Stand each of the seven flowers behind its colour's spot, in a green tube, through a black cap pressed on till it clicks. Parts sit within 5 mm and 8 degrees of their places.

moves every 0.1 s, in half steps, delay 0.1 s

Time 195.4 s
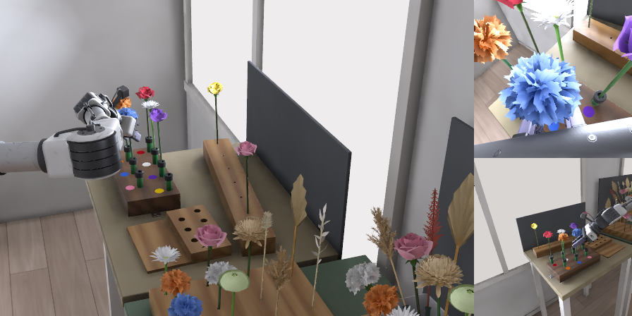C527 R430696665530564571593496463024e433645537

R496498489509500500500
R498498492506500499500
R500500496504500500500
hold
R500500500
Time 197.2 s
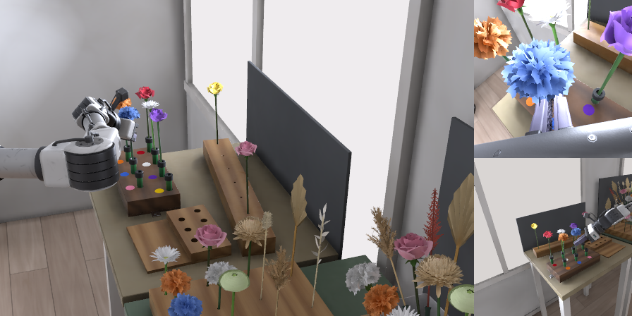C527 R430695663530560574593500463004e432648532

R504500507496500502500
R504500507495500503500
R504500507495500503500
R503500505
hold
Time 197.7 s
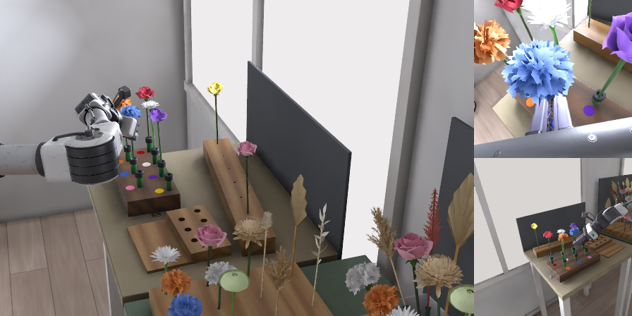C527 R431695664528563572593500463004e432646534

hold
hold
R500502496502500499500
R501502493504498500500
hold
hold
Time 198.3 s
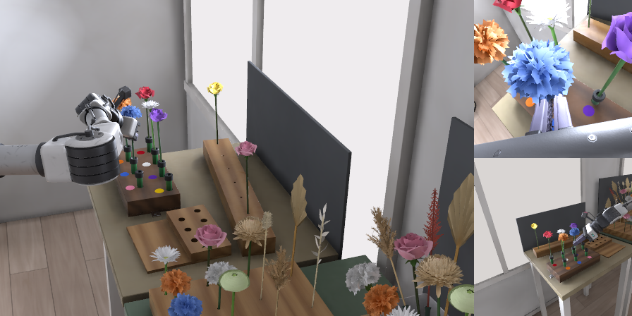C527 R431695664528562573593500464004e432647533

hold
R498500501
hold
hold
R500500504496502500500
R501500506
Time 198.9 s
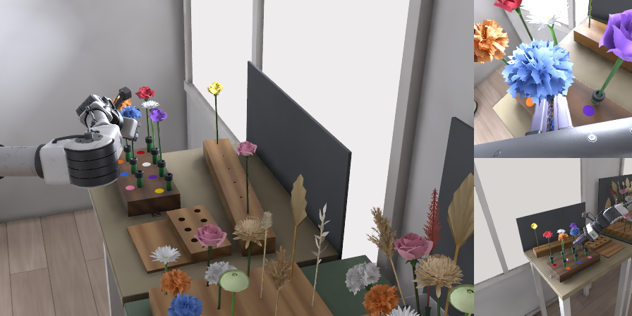C527 R431695664528562573593501464004e432647533

Re500486509
hold
hold
hold
R502500504496498502500
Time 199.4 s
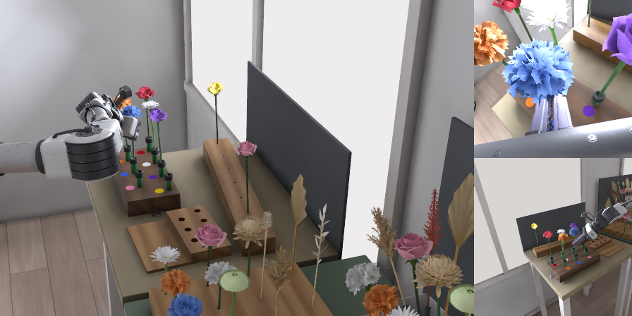C527 R431695664528564572593500463004e432645535

R504502507493498504500
hold
R499504503
hold
hold
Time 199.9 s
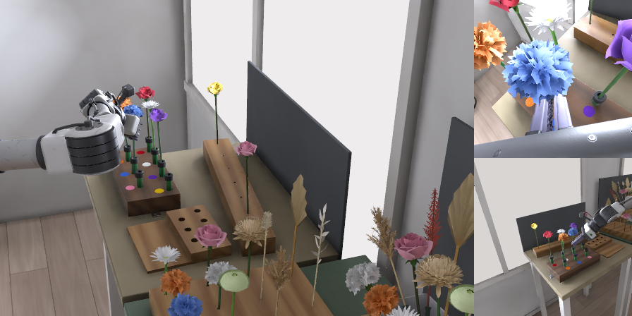C527 R431695665526566570593501464004e432643537

hold
R502500499498500501519
hold
hold
hold
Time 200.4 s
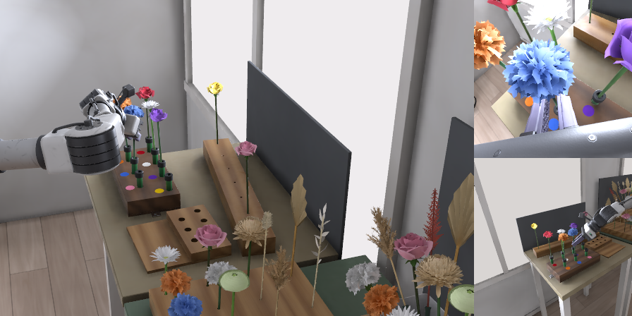C527 R432695665526567570593501464020e432642537

hold
hold
hold
hold
R500502504498500501500
R502502508496502502483
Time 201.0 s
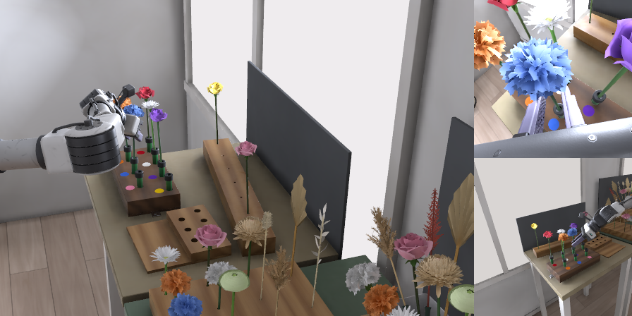C527 R432695665526567570593501464023e432642537

R502502508496502502500
hold
hold
hold
hold
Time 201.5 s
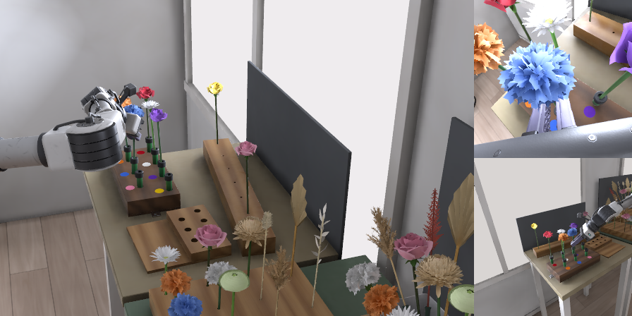C527 R432696666526568568593501463004e432642539

hold
hold
R499498498502500499500
R496496497505500497500
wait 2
R501498497503500496500
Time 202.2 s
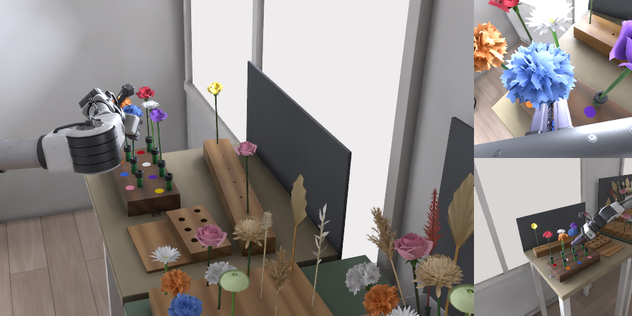C527 R431695666527567570593501463004e432643538

R499498494505500497500
R495500491505500497500
R495500491504500498500
hold
R499500498502500499500
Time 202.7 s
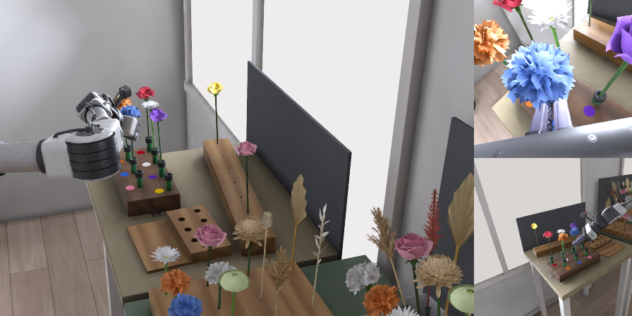C527 R431695665528564572593500463004e432645535

R500500500
hold
hold
R499500498504500498500
R499500494505498497500
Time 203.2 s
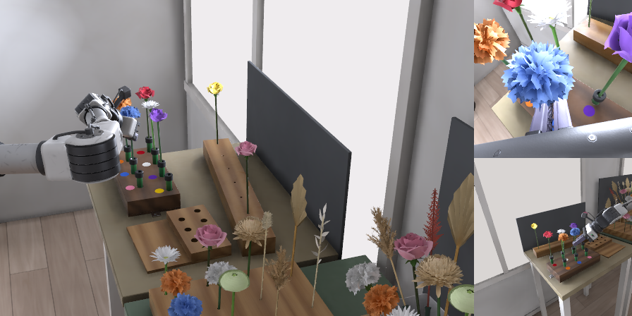C527 R431695664529563572593500463004e432646535

R499502494
R501504497502500499500
hold
hold
hold
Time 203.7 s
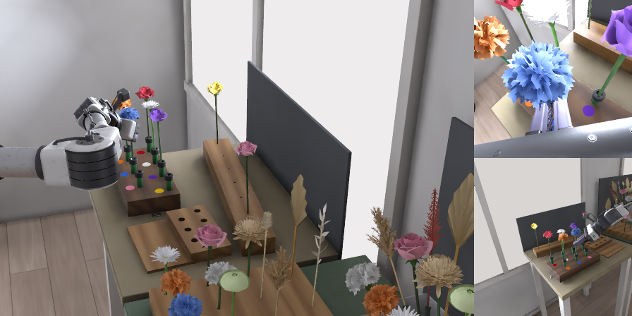C527 R431695664529561574593499464004e432648533

R500500500500500500520
hold
hold
hold
hold
hold
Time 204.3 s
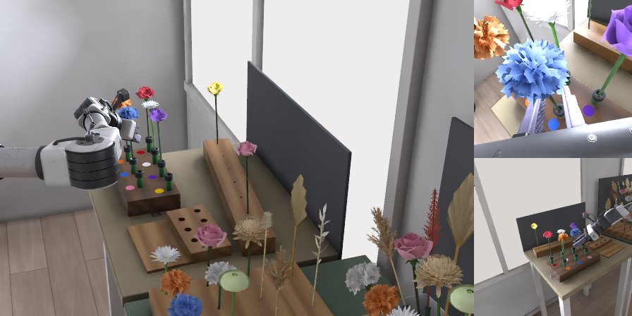C527 R431696663529561574593499464024e432648533

hold
hold
hold
hold
hold
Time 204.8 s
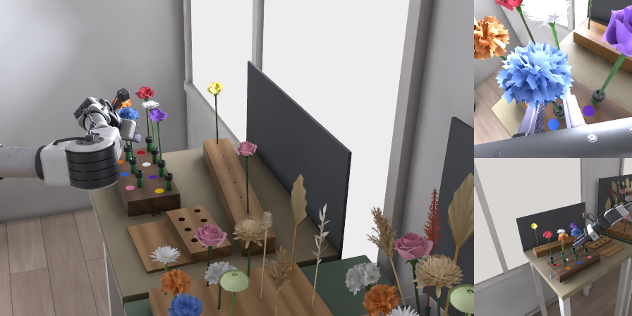C527 R431695663529561574593499464024e432648533

hold
hold
hold
hold
hold
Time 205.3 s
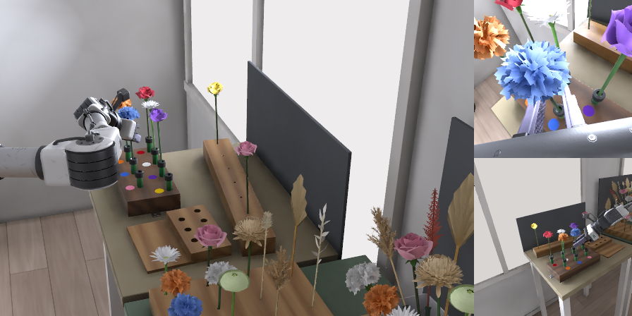C527 R431695663529561574593499464024e432648533

hold
hold
hold
hold
R493500479e494492481
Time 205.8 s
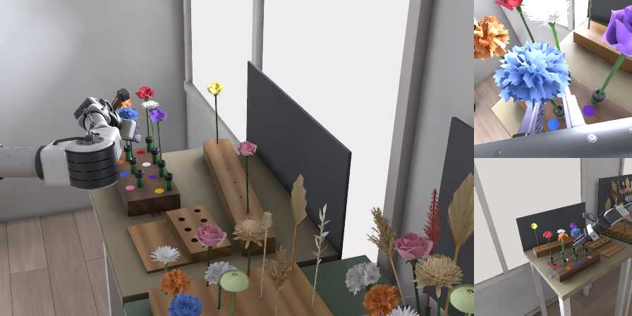C527 R431695663529561574593499464024e432648533

R490500457
R510498449498496501500
R540500453496494502491
R571506459494492501500
R588510465492490502500e478436476
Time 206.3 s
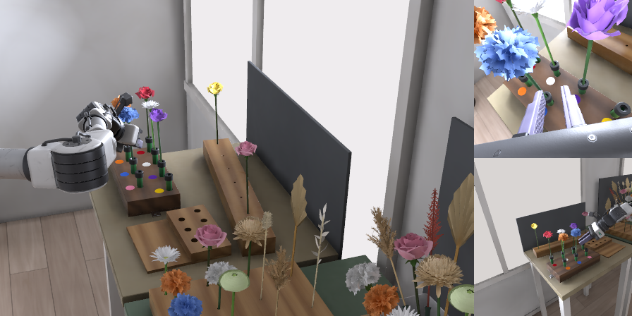C527 R435696653527562574594499466024e429644523

R602508474494488501500e482432496
R607508487497488499500e493452516
R606510506499490498500e509498525
R600512525501490497500e524546530
R593514545501490497500e532570546
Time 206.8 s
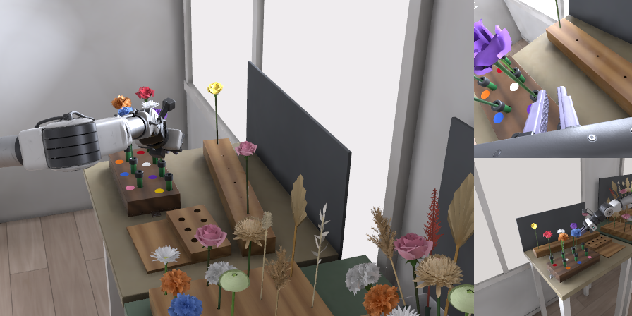C527 R461698650520565574597498476015e426634523

R585510563501492497500
R571504580501496497500
R556500590
R541492599e517516605
R529488603499504498500
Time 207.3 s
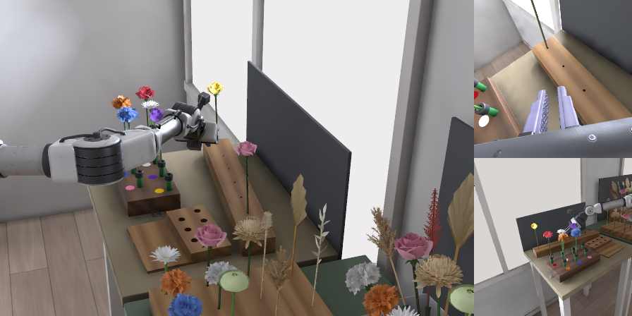C527 R480699668517564575598497480015e434650540

R516482608499508498500
R505482609499510498500e494488609
R499484606499510498500e487484610
R498488599498508496500e482488608
R499494581499506498500
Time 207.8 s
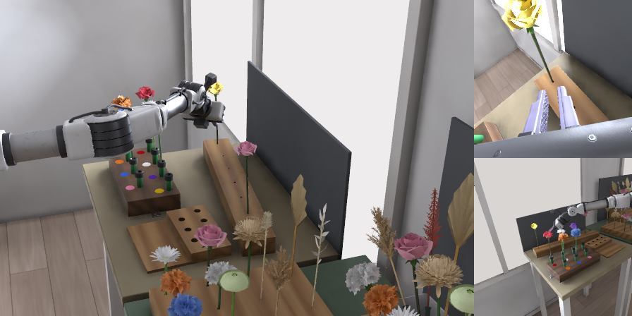C527 R483696695522564573597497474015e434649568

R502500558
R503504530
hold
hold
hold
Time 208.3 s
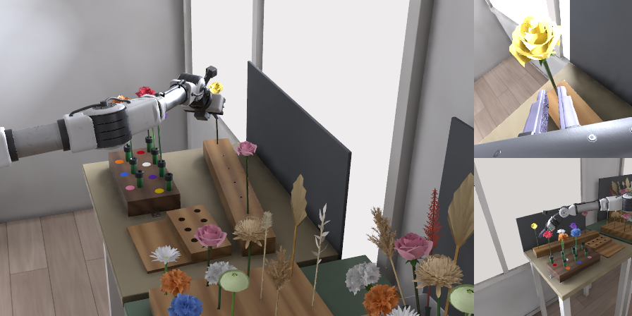C527 R483696705523565573596497473015e430651582

hold
R507504517
R514506533497502499500
R511508542
R509502536
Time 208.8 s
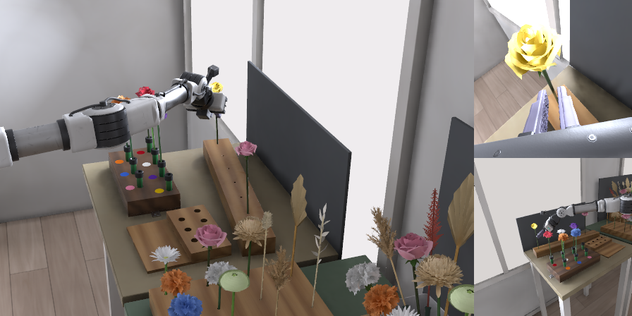C527 R485697709524565572596496472015e429653586

R504500520
hold
hold
R500500500500500500492
hold
hold
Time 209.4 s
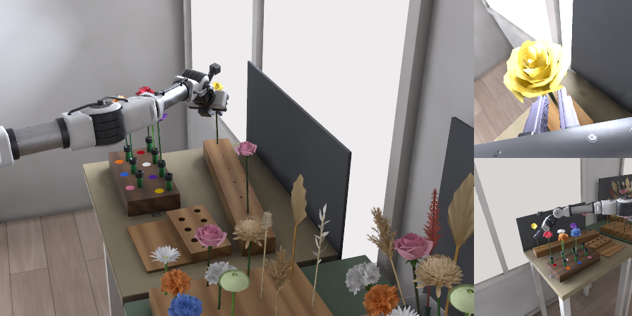C527 R486697713524565572596496472015e426655593

hold
R500500500
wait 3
R500478500
R500454500
R498434501e496466497
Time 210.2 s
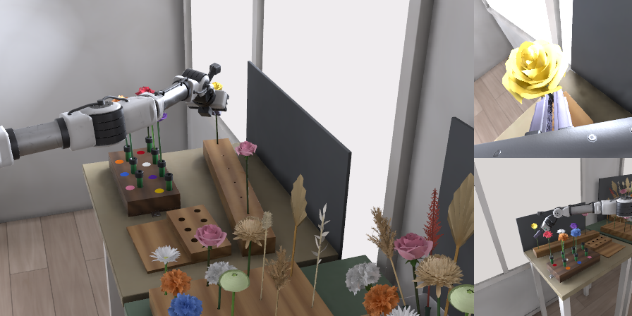C527 R486696713524566572596496472005e426654593

R498430496e497460495
R495428482502504499500e507448471
R489432460502510499500e516438441
R486436433503516501500e520426411
R479442416503520501500e511410400
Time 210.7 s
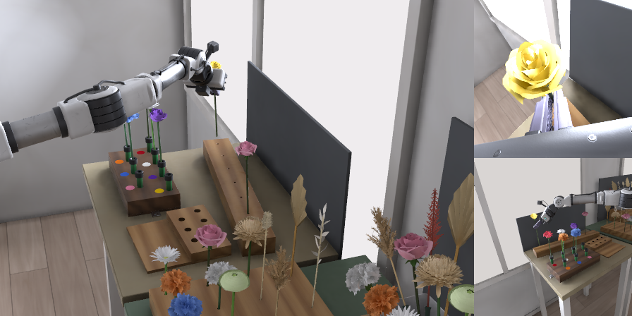C527 R484678709527565571595496469005e427643587

R475456404503522501500e505418392
R471466402501524502500e501442394
R467480399502526504500e506476394
R463488399504530503500e508500398
R458500400504532503500e509522404
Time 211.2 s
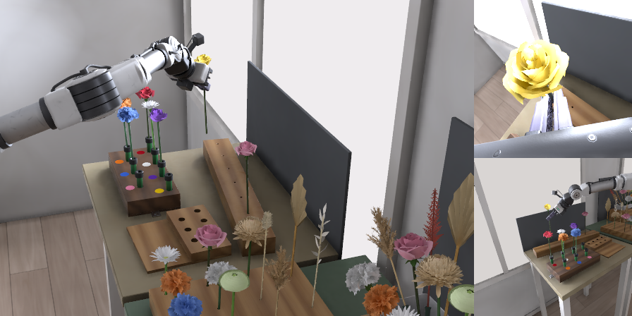C527 R478667686540563566587497450005e429626561

R459504401503534501500e505524413
R460508403503536501500e501522427
R460506406504538503500e498522439
R459504409504540503500
R461502412503538501500
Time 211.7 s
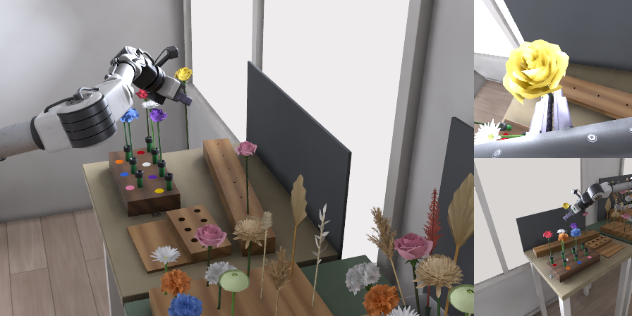C527 R467668660558562553568500426005e430630539

R464502417501536502500
R467506427501532502500e494500473
R475518446501524502500e504524482
R484526467501516502500e508530493
R496520484e504520500
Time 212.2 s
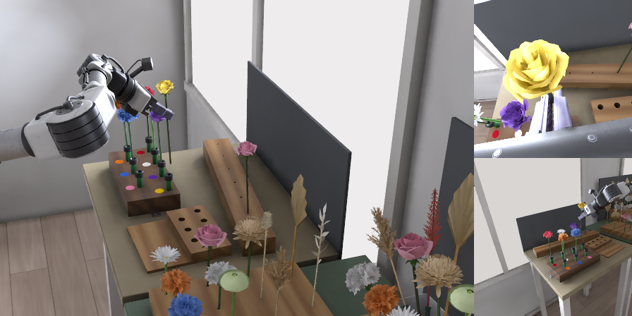C527 R458669642570562537545502411005e428631530

hold
hold
hold
R500500500
R500502500
R500512500500502500500
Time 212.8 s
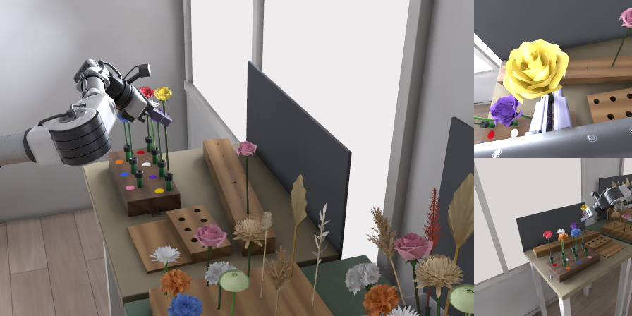C527 R457673639571562534541503409005e428633530

R500522500
R500528500
R500532500
R501542502
R499554503e507522508
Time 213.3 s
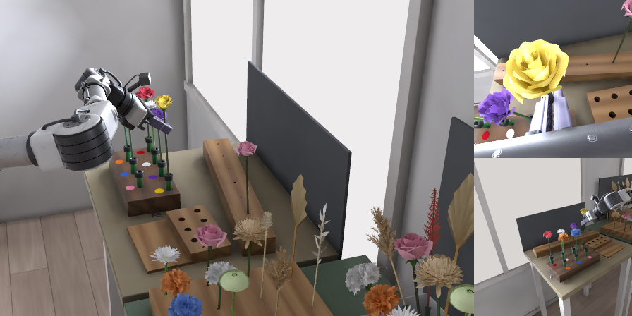C527 R457679639571562533540503408005e429637531

R499564503e508526510
R501566502e508530510
R501556502
R500542500
R500522500
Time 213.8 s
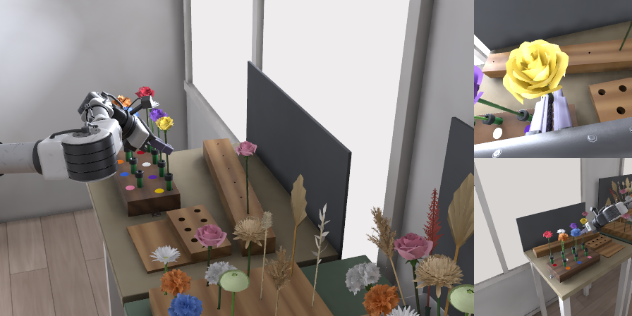C527 R458694640571562533540503408005e431644533

hold
R500502500498500501500
hold
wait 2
R500500500500500500519
hold
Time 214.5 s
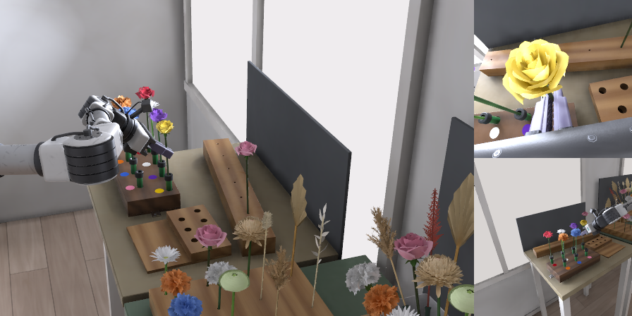C527 R458695640571562533540502408005e432645533

hold
hold
R500500500
hold
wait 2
R480500488
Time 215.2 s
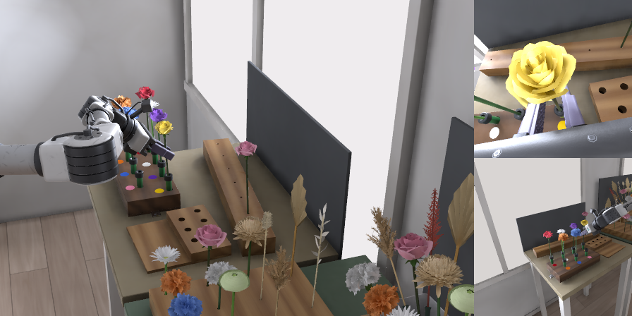C527 R458695640571562533540502408024e432646533

R463500475e495496482
R477504458499498503500e488496461
R510510444496500502493e483496443
R544514430e474500423
R568510424499500498500e465498416
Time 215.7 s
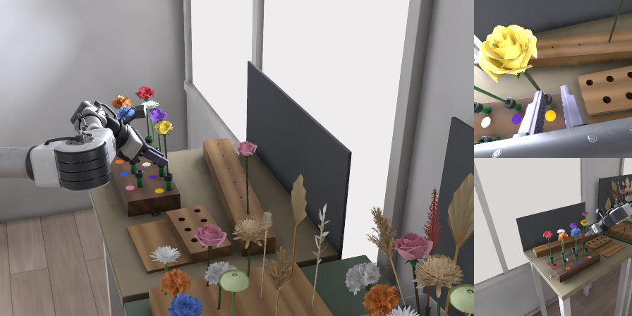C527 R455697630571563532540502408024e430645526

R587504425498502496500e465494424
R596496434498504496500e470494441
R604492445498506496500e480498463
R610490455498508496500e491494487
R610490464497510499500e499494498
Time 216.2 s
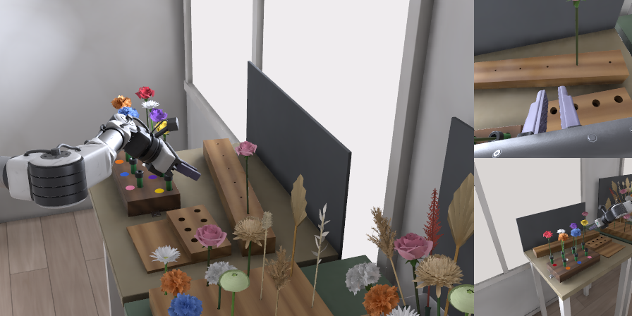C527 R479697613573562529537499407017e422644509

R604490470497510499500e505496509
R584496483e510500518
R562504496
R533504502
hold
